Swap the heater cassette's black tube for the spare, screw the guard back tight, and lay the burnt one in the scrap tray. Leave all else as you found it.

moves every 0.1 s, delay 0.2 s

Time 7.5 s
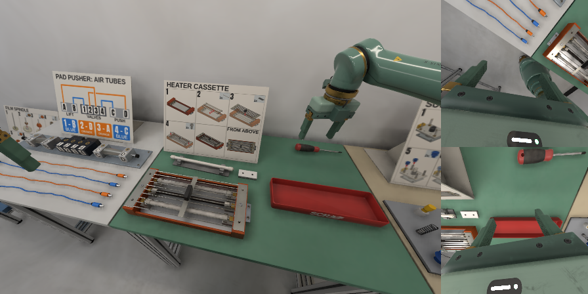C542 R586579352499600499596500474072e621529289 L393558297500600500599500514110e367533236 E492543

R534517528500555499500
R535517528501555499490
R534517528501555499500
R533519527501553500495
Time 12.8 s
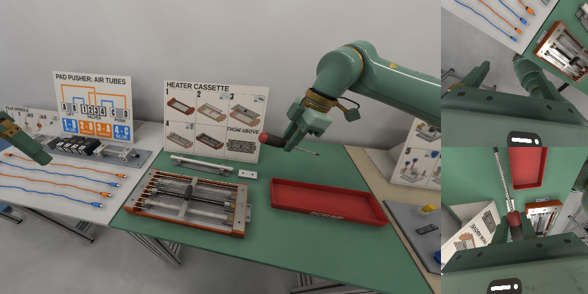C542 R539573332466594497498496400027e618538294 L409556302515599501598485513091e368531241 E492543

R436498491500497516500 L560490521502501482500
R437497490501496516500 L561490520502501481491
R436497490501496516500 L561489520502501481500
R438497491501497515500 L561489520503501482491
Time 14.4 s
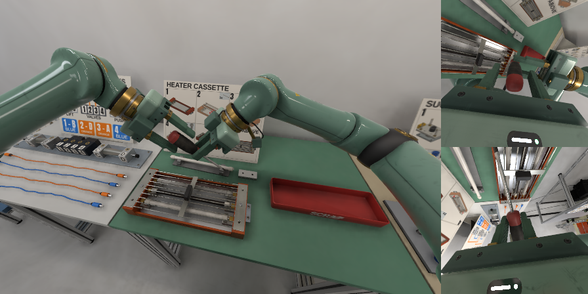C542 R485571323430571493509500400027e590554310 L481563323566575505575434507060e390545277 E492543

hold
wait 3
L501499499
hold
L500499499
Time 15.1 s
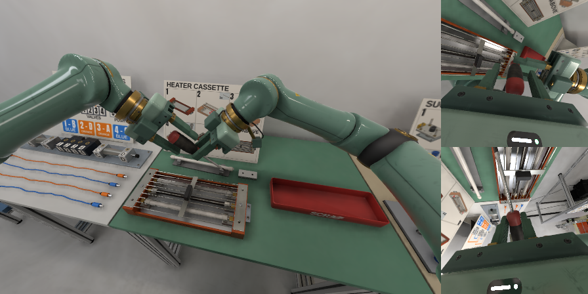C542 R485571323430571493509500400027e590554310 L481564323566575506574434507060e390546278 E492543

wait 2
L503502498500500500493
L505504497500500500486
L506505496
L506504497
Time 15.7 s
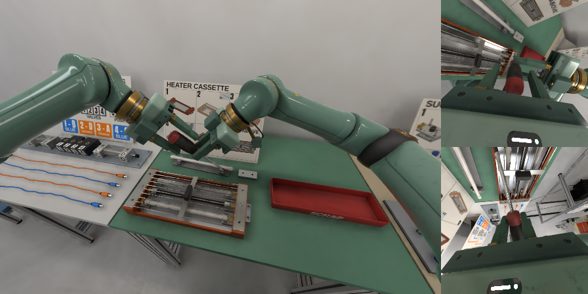C542 R485571323430571493509500400027e590554310 L482565322566575506574434507046e390546278 E492543

L503502498
hold
hold
L500499499500500500460
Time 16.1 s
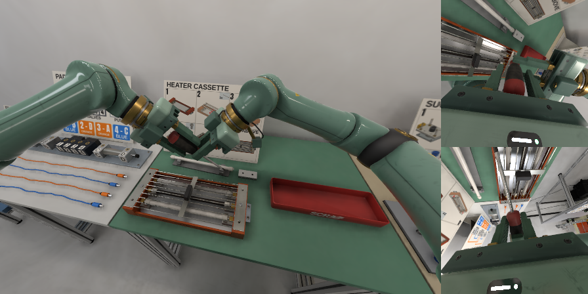C542 R485571323430571493509500400027e590554310 L484566322566575506575434507046e391547278 E492543

L501499499500500500460
L501500499501500500468
hold
L500499499500500500500
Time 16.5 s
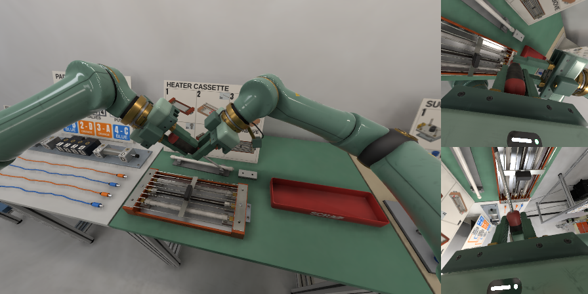C542 R485571323430571493509500400027e590554310 L484566322566575506575434507029e391547278 E492543

L500499500
hold
hold
hold
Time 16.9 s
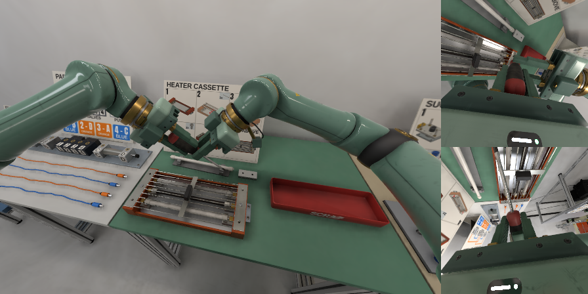C542 R485571324430571493509500400027e590554310 L484566322566575506575434507029e391547278 E492543

R500500499500500500519
hold
hold
hold
hold
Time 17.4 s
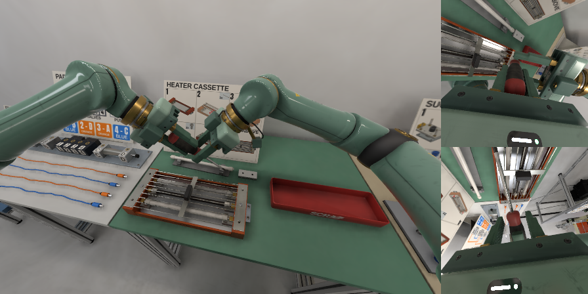C542 R485571323430571493509500400046e590554310 L484566322566575506575434507029e391547278 E492543

hold
R502496500
R507492500
R517485500501499499500
R529478500503498498500
R541482497508492495500 L502499498503504501500
R552495492516483490500 L504499497509510503500
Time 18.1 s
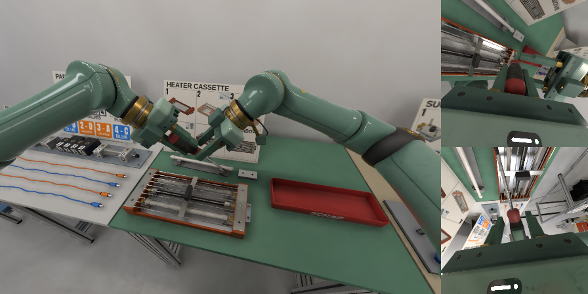C542 R490567324430571494510501400046e595550308 L484566322566575506575434507029e391547278 E492543

R559505489520476487500 L507498496517521505500
R561510487521472484500 L511496494526533508500e515504512
R560512487520470483500 L513495494531541510500e520503515
R561512487518469483500 L513495493531544511500e521500515
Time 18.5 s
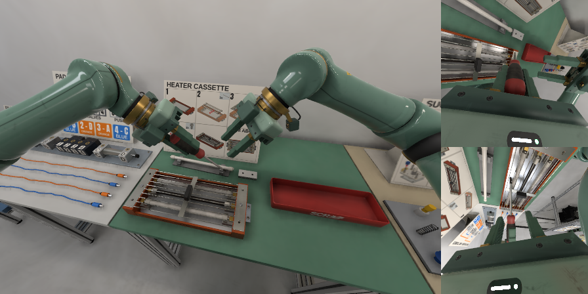C542 R513565321443582495537521409046e610542300 L486566321563578505576440477029e395547281 E492543

R561513487515467483500 L513495492530545511500
R561515487513466482500 L514496492529547510500
R556522490511465481500 L514496493527548510500
R548534495510464481500 L514496493526549510500
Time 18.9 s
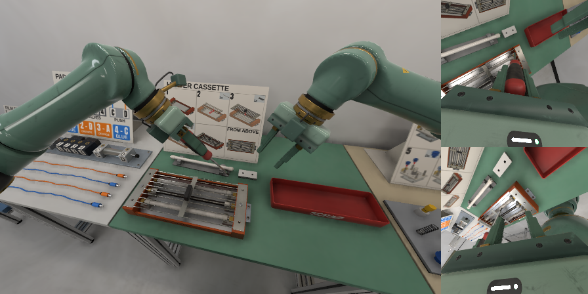C542 R542571315469595497583525450046e623536288 L492564317551586504536483408029e404547288 E492543

R536541500507467483500 L513497493525550510500e527501512
R522543504504473486500 L513497493523550510500e528502511
R512538506502480489500 L514497493521551510500e528501510
R506526504501488493500 L513498493520551509500e528500509
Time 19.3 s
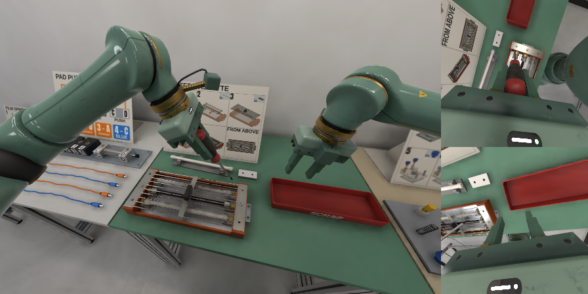C542 R557586315491600499599509492046e626538284 L498563315541591503471516406029e416547293 E492543

R502513502501494497500 L513499493518552509500e527501507
L513499492516552509500e529500506
R500501500 L514499492515553509500e525494505
L514499493514554509500e519485504
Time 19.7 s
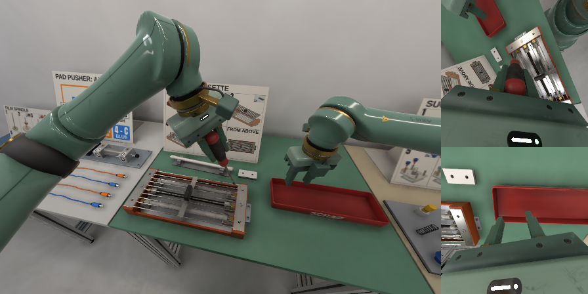C542 R559595316500600500600500509046e625539285 L503562312530595502412528461029e428547297 E492543

L513500493511554508500e517482503
R500499499 L513500492509555508500e517483502
L513501492508555508500e520483502
L513501493507555508500e520482501
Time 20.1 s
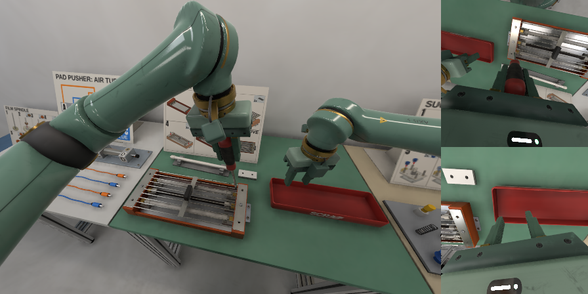C542 R560596316500600500600500509046e625539286 L510563309516599501416513553029e437540298 E492543

L513502493505554508500e519483499
L513503493503554508500e520486498
L510506494501544506500e517494499
L506510496500527503500e509502500
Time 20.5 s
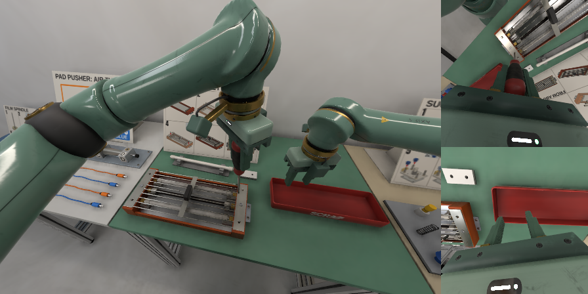C542 R560596316500600500600500509046e625539286 L516564306503600500482500598029e446533298 E492543

L502509498500512501500e503503500
L500505499
L500501499500501500500
hold
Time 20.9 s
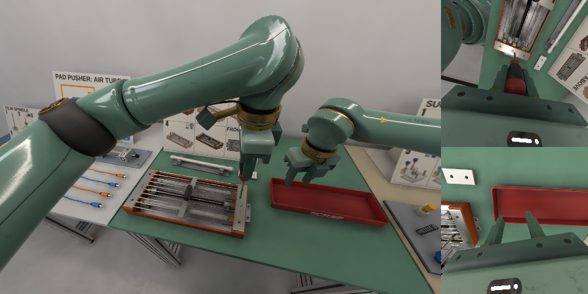C542 R560596316500600500600500509046e625539285 L518568305500600500507500600029e448534298 E492543

hold
L502503496
L505506492
L504506494
